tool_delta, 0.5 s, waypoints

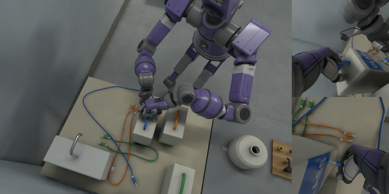R 92 1016 366, 59 58 -56, -58 79 20, 2, tips 17 35 106, 18 59 108, 6 45 63, -10 43 56. L 57 843 274, -25 83 -49, 95 11 -29, 31, tips 15 -24 124, 24 -70 125, 6 -70 125, -10 -40 66. Base. Camera 1840, 5 91 41, 100 -5 0

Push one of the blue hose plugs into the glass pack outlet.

R503501502500498501498t506528481i507473478m500500500r500500500 L511503517500502500506t513506501i500500500m500500500r500500500
